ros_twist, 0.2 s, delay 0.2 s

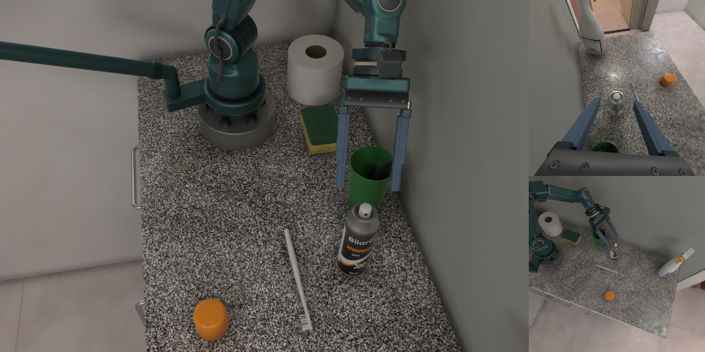R 339 68 181, 58 -30 -76, -52 -86 -5, 61. Camera 687 -225 735, -58 24 -78, 39 92 -1

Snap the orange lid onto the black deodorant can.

twist: {linear: {x: 0.033, y: -0.204, z: -0.070}, angular: {x: 0.01, y: 0.07, z: -0.48}}
gripper: {position: 0.072}
